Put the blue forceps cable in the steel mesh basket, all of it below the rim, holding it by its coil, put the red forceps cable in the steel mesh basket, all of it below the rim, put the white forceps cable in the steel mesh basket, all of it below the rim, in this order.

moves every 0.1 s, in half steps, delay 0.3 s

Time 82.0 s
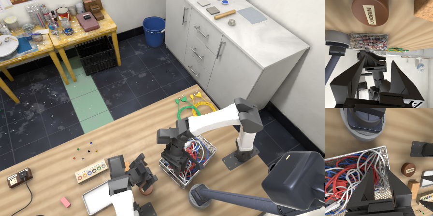C555 R524743323482591462437460433035 L493734326571554545447499585070

R500498500
R501498502501500504497
hold
R501498502501500502497
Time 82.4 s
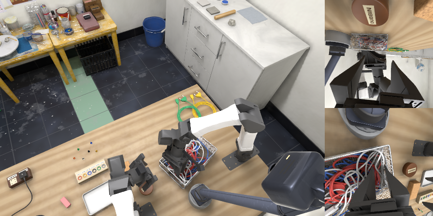C555 R524745324479590463438458433029 L493734326571554545447499585070

hold
R502500499501498502497
R503510501502498506500
R504522505501500508497
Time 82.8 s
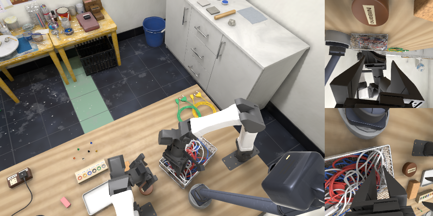C555 R524745324478590463438458434023 L493734326571554545447499585070

R507528506501500508500
R506524504501498508511
R501508504
R500492504500500506515
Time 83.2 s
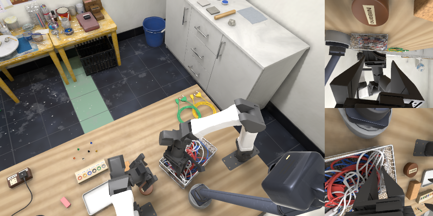C555 R524748324476590463439456434017 L493734326571554545447499585070

R501478504498500505500
R504466505494500507500
R510454509492500507500
R515442516491500510500
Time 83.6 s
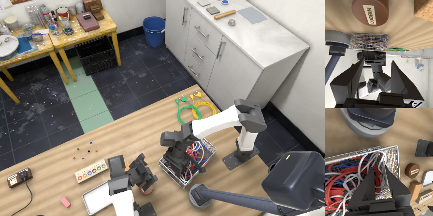C555 R524748324473589463441454434032 L493734326571554545447499585070

R524432523492500512500
R531424529491500514500
R539420534491498514500
R543424539490498513500
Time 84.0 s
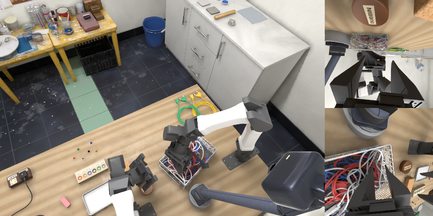C555 R526739327468586459443448436032 L493734326571554545447499585070

R534446527
hold
hold
hold
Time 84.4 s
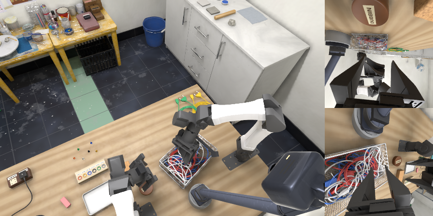C555 R533727333462581455447441439032 L493734326571554545447499585070

R504466516497504508513
R513448534495512509528
R520432561495524509500
R523430581497534508500
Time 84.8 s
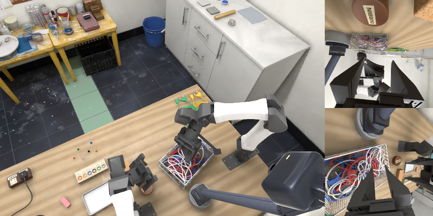C555 R534726334462581455446441440041 L493734326571554545447499585070

R524436600497538508500
R525444613497540508500
R524456622498540507500
R520464623500540506500
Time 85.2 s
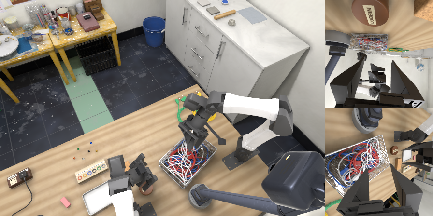C555 R538715349451579462437438453060 L493734326571554545447499585070

R516476618500540504500
R511486610499540503500
R508492591498536501500
R502492570498530501500
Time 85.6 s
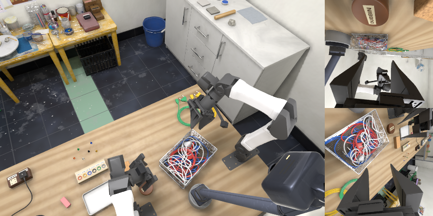C555 R542710372440577477429436471060 L493734326571554545447499585070

R499492546499520503500
hold
hold
hold
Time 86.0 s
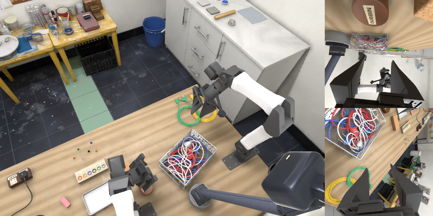C555 R543709385437577487424436486060 L493734326571554545447499585070

hold
hold
hold
hold
